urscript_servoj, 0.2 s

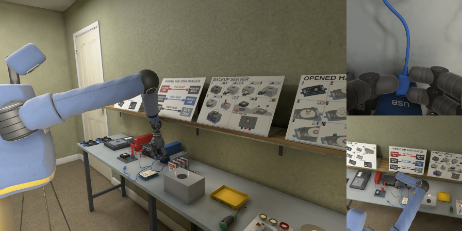R joints 107 10 -126 91 -55 13 60, 817 36 37, 6 2 -100, -35 94 0, 11, tips 0 -19 158, 15 15 160, -15 14 160. Torso joints 620. Base. Camera 244 -1241 621, 47 86 -18, 88 -48 -3
servoj([1.8656, 0.1680, -2.1998, 1.5809, -0.9629, 0.2230, 1.0515])
rq_move(237)
set_thumb([0.000, -0.019, 0.158])
set_index([0.015, 0.015, 0.160])
set_middle([-0.015, 0.014, 0.160])
set_torso([0.620])
set_base([0.000, 0.000, 0.0000])

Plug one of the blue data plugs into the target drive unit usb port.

servoj([1.8621, 0.1623, -2.1995, 1.5620, -0.9648, 0.2315, 1.0511])
rq_move(255)
set_thumb([0.000, -0.009, 0.153])
set_index([0.015, 0.007, 0.156])
set_middle([-0.015, 0.005, 0.156])
set_base([0.000, 0.000, 0.0004])
